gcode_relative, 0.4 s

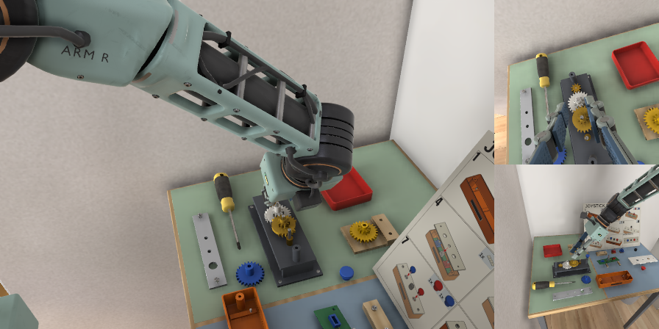R 512 256 129, -1 58 -82, 100 1 0, 29. Base. Camera 362 -263 652, 14 76 -64, 97 -24 -7

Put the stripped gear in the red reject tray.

G91 G1 X0.1 Y0.0 Z-9.0
